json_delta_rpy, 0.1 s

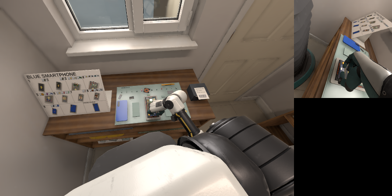R 303 -195 52, 0 0 -100, 48 88 0, 5, tips 17 33 106, 18 61 108, 7 44 74, -9 40 66, -21 39 60. Base. Camera 63 -32 708, 49 -21 -85, -39 -92 0

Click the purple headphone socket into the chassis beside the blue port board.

{"arm": {"position": {"x": 8.8, "y": -0.2, "z": 3.9}, "rotation": {"roll": 0.1, "pitch": 0.0, "yaw": 0.5}}}
